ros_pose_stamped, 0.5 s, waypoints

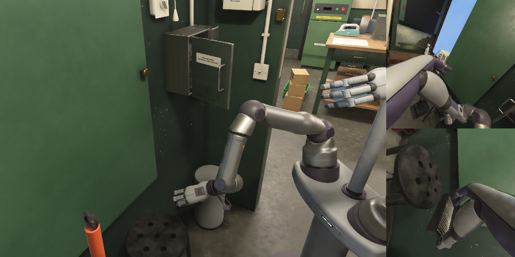R 608 -209 706, 18 -64 -75, 98 16 9, 103, tips 15 -9 136, 28 114 137, 5 106 138, -16 103 134. L 262 75 1315, 48 -76 -44, -86 -49 -9, 106, tips 17 12 136, 28 -115 137, 6 -116 138, -18 -116 134. Camera 760 614 1563, -18 -84 -51, -98 21 0
right_pose: {position: {x: 0.6083, y: -0.2086, z: 0.7063}, orientation: {x: 0.617, y: 0.702, z: -0.196, w: 0.298}}
right_gripper: {position: 0.1027}
right_thumb: {thumb_x: 0.0151, thumb_y: -0.0092, thumb_z: 0.1362}
right_index: {index_x: 0.0283, index_y: 0.1141, index_z: 0.1368}
right_middle: {middle_x: 0.0055, middle_y: 0.1060, middle_z: 0.1379}
right_ring: {ring_x: -0.0165, ring_y: 0.1034, ring_z: 0.1338}
left_pose: {position: {x: 0.2619, y: 0.0749, z: 1.3148}, orientation: {x: 0.723, y: -0.447, z: 0.475, w: 0.230}}
left_gripper: {position: 0.1056}
left_thumb: {thumb_x: 0.0165, thumb_y: 0.0121, thumb_z: 0.1358}
left_index: {index_x: 0.0284, index_y: -0.1149, index_z: 0.1373}
left_middle: {middle_x: 0.0055, middle_y: -0.1156, middle_z: 0.1378}
left_ring: {ring_x: -0.0176, ring_y: -0.1161, ring_z: 0.1338}

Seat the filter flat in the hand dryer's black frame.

right_pose: {position: {x: 0.5452, y: -0.2994, z: 0.7293}, orientation: {x: 0.498, y: 0.799, z: -0.134, w: 0.308}}
right_gripper: {position: 0.0877}
right_thumb: {thumb_x: 0.0168, thumb_y: -0.0011, thumb_z: 0.1382}
right_index: {index_x: 0.0276, index_y: 0.1052, index_z: 0.1383}
right_middle: {middle_x: 0.0055, middle_y: 0.1062, middle_z: 0.1375}
right_ring: {ring_x: -0.0168, ring_y: 0.1035, ring_z: 0.1338}
left_pose: {position: {x: 0.2618, y: 0.0747, z: 1.3148}, orientation: {x: 0.723, y: -0.446, z: 0.475, w: 0.230}}
